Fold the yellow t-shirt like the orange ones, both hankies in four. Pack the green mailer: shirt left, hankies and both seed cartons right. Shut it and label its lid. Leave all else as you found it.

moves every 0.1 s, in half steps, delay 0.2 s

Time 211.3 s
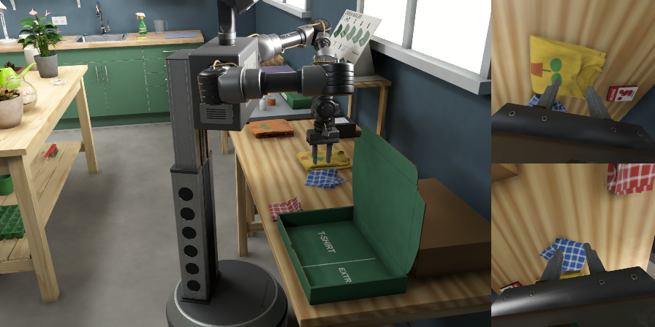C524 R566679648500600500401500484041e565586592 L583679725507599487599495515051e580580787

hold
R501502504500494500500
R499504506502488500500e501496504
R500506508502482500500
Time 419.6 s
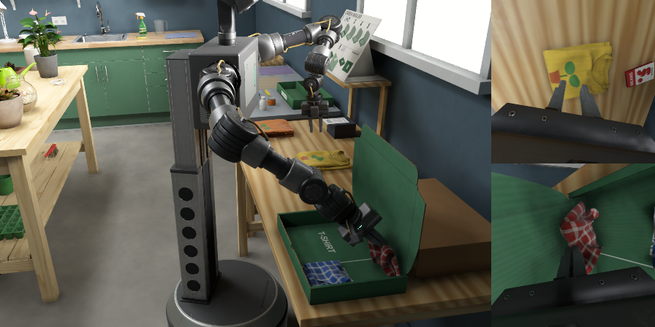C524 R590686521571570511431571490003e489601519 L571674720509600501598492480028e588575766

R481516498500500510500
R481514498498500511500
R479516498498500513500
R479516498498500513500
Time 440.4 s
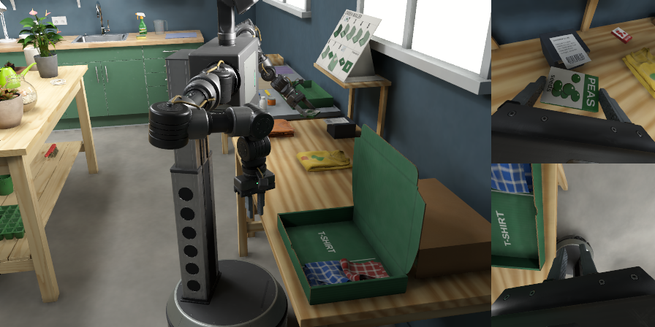C524 R502674546500600500412500453025e450593520 L577682810569562462452500412098e497584834

L493498483498502500500
L496498491
hold
hold
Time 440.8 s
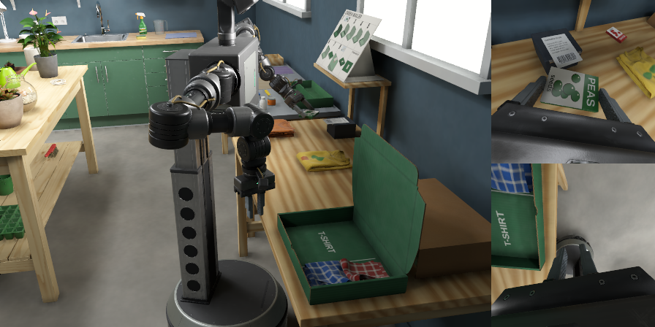C524 R502674546500600500412500453025e450593520 L575681806569561461451500413098e496583834

hold
L502500500 B500500501
R502500500 L504500497500502500500 B500500502
R504500501500498500500 L503500495 B500500504
R509500502 L505500495 B500500507
R509500502 L507500495500502500500 B500500509
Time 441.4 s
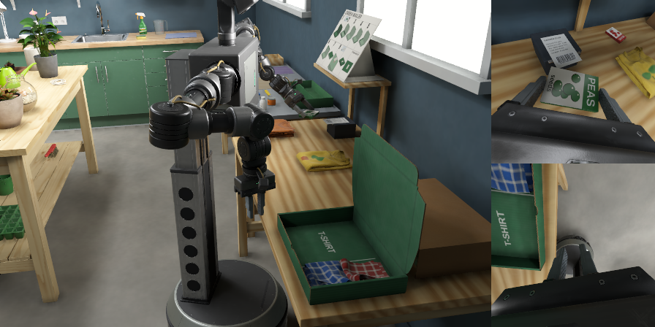C524 R502674546500600500412500452025e451593520 L575681806568561461451500413098e496583834

R509500502500498500500 L511500492 B500500510
R507500503e512496498 L516500487500504500500 B500500511
R507500503e514492498 L519500482500504500500e508508499 B500500513
R508500501500498500500 L521500482502504500500 B500500515
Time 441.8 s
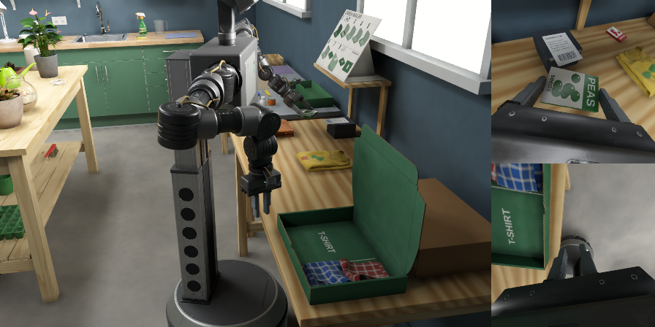C524 R508674548500600500414500448025e458593519 L573681807569562462452500412098e493584835

R506500501 L523500480500506500500 B500500517
R508498501 L527498478500506500500 B500500517
R506500501 L531500474500508500500 B500500518
R504500502500498500500 L535500472500508500500 B500500520
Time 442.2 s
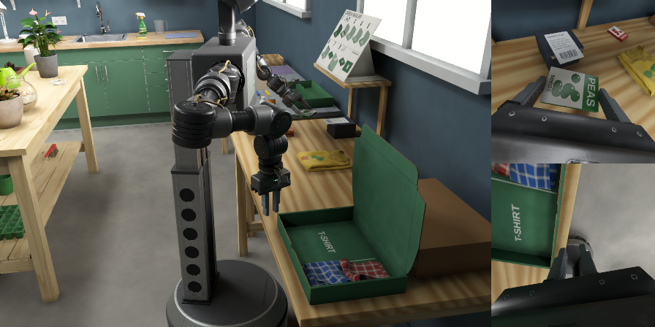C524 R515674550500600500418500443025e468593518 L572681808569562463453500412098e488586836

R504500504 L537500470500508500500 B500500521
R504500504 L538498469500508500500 B500500521
R504500502 L540500467500508500500 B500500522
R504500500 L542500466500510500500 B500500523
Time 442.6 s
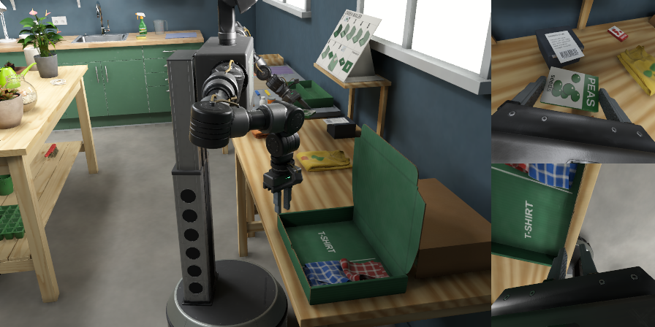C524 R524674554500600500422500438025e480593519 L572682809570562463453500412098e483589838

R504500502500498500500 L543500465500510500500 B500500524
L543498463500510500500 B500500524
L544498462500510500500 B500500524
L547500461500510500500 B500500524
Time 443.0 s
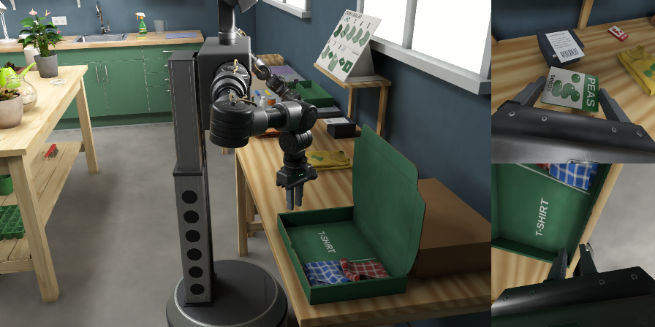C524 R534674559500600500427500432025e492593520 L571681809570562463453500412098e478593839

R500500500 L546500462500510500500 B500500524
L546498463500510500500 B500500523
L547500461500510500500 B500500523
R498500498 L546500460500510500500 B500500523
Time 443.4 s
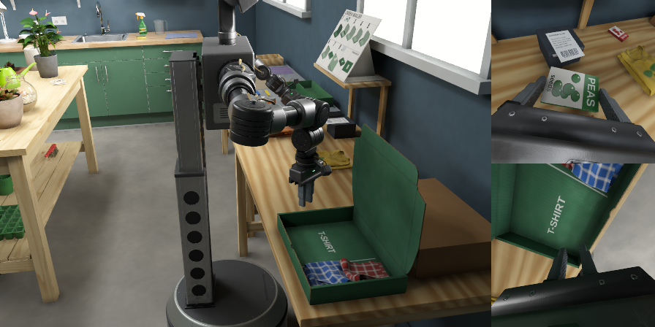C524 R542674563500600500431500427025e501593522 L571681809570562463453500412098e476596840

L544500463500510500500 B500500522
R496500497 L543498463500510500500 B500500521
R496500497500502500500 L542498464500510500500 B500500519
R496500497 L540498466500510500500 B500500518
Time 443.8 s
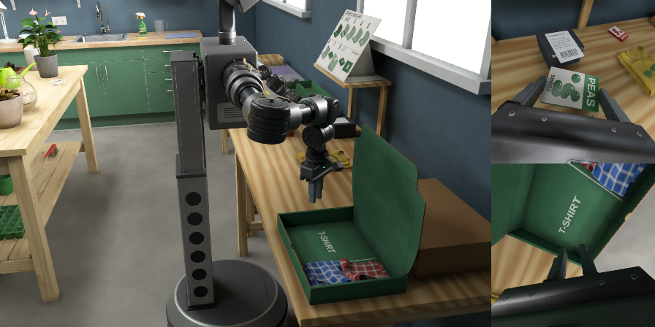C524 R550674568500600500437500423025e512593524 L572681809570562463453500412098e473601841

R496500497 L538500468500508500500 B500500517
R496500497 L534500470500508500500 B500500517
R495500497 L532500472500508500500 B500500515
R495500497500502500500 L530500474500508500500 B500500513
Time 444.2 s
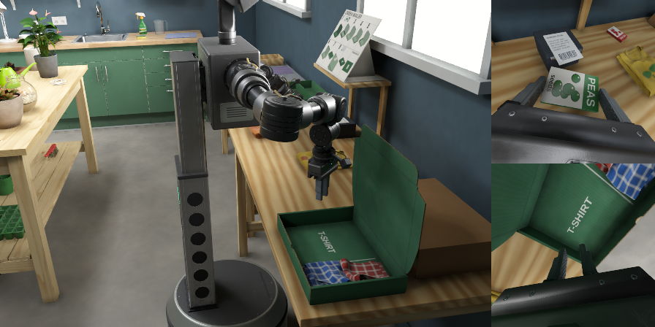C524 R556674573500600500441500419025e521593527 L573681807569562462452500412098e472605841

R495500495 L531498474500506500500 B500500511
R495500495500502500500 L526498477500506500500 B500500510
R493498494 L521500481e527502499 B500500508
R493498494500502500500 L519500484500504500500 B500500507
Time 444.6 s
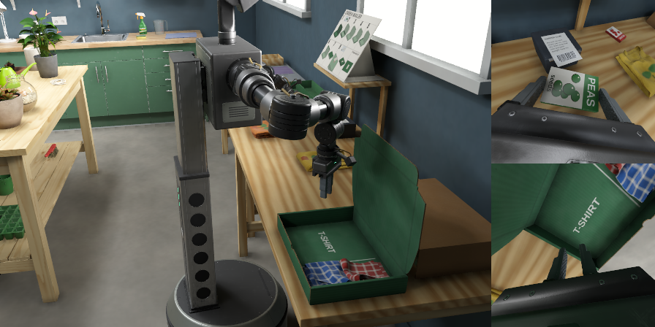C524 R559674576500600500443500418025e525593529 L574681806569562461451500413098e472607841

R493500494 L516498486 B500500505
R495500497500502500500 L513500491500504500500
R493500494 L511500491
R493500494500502500500 L508498492
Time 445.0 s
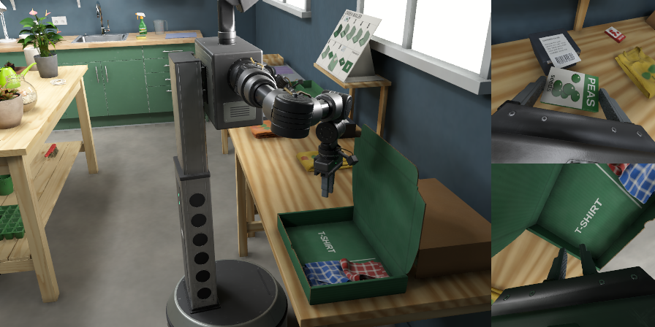C524 R559674576500600500444500417025e526592529 L576681805568562461450499413098e474608840

R493500494e492504498 L506498493
Re496508499
R500500500
hold
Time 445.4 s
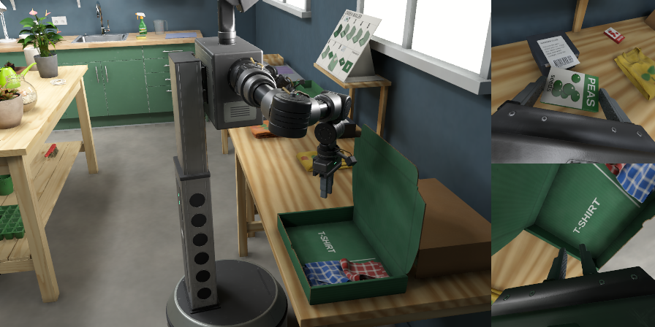C524 R558674575500600500443500418025e524593529 L578681803568562460449499414098e476608840

hold
hold
hold
R502500501 L502500501 B499500500
R508500502 L508500502 B497500500
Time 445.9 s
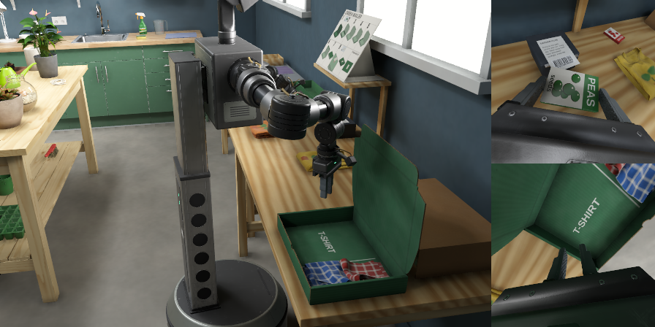C524 R558674575500600500443500418025e524593529 L578681803568562460449499414098e476608840

R512500503 L514498504 B494500500
R515500504 L517498505 B491500500
R519498505 L517498505 B489500500
R521498506 L519498505 B489500500
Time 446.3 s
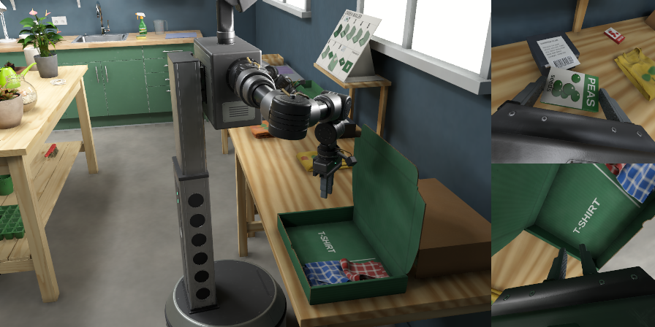C524 R559674575500600500443500418025e524593529 L578681804568562460449499414098e476608840

R523500506 L521500506 B489500501
R521500506 L522502504 B490500501
R517500505 L519500505 B491500500
R513500504 L513498504 B493500500
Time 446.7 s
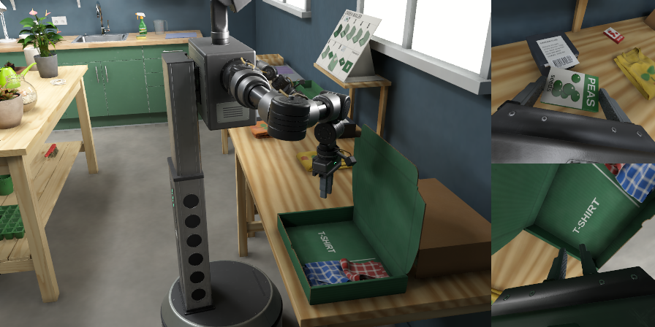C524 R558674575500600500443500418025e524594529 L578681803568562460449499414098e474609838

L506498502
L502500501
hold
R502500501
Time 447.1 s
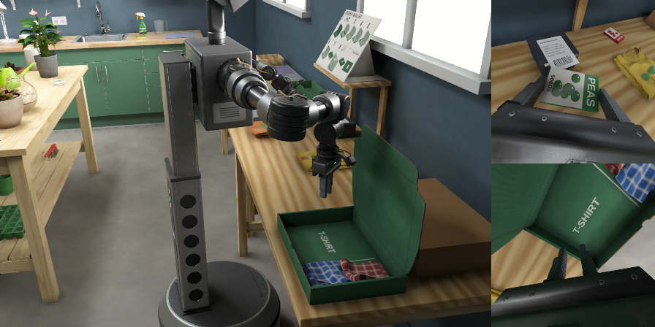C524 R558674575500600500443500418025e524594529 L577681804568562460450500414098e474610837

hold
hold
B499500500
B490500500
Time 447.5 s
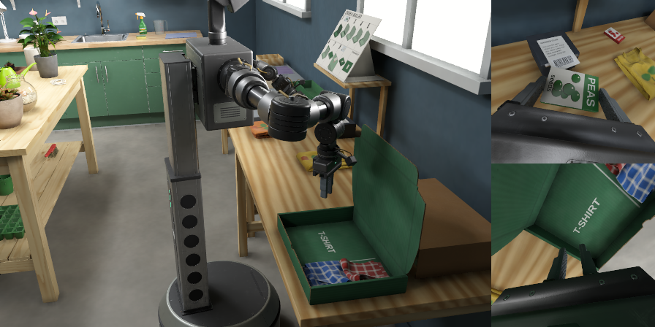C524 R558674575500600500443500418025e524594529 L578681804568562460449500414098e474610837

B476500500
B465500500
B463500501
B471500501
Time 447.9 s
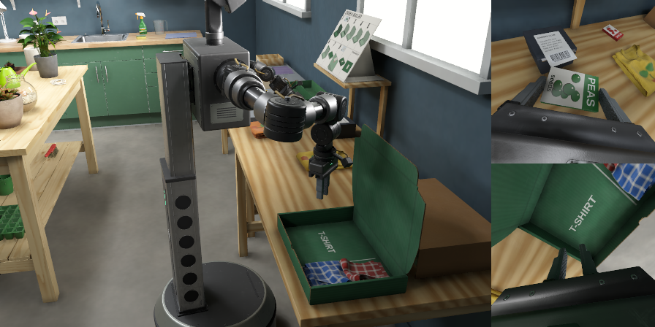C524 R551675573499600500443500418025e515594527 L570682801567562460449499414098e465610834

B486500500
hold
hold
hold
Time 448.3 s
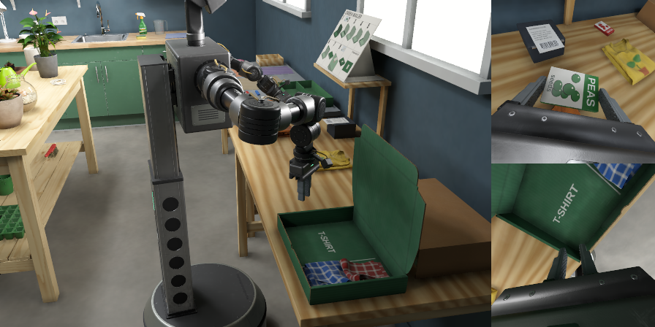C524 R542674571500600500443500418025e507594524 L561681799568562460450500414098e457610832

hold
hold
hold
hold
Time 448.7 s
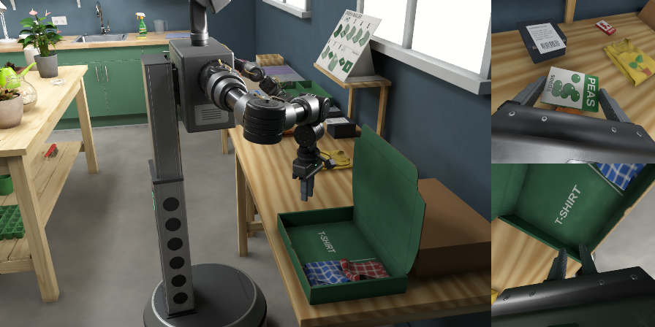C524 R542674571500600500443500418025e508594524 L561681799568562460450500414098e458610832

hold
hold
hold
R499500502
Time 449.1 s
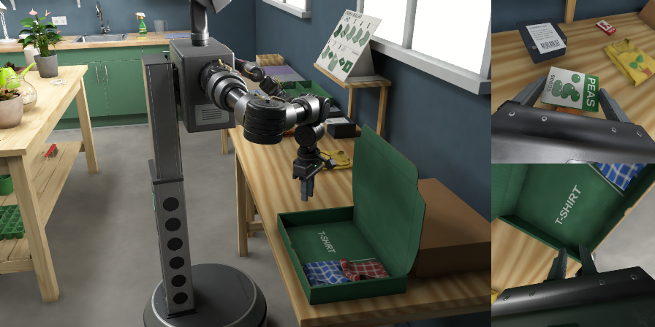C524 R543674571500600500443500418025e508594525 L562682799568562460450499414098e458610832

R505502512502500501500
R514508533504502501500
R520510555508504500500
R525512575510504501500
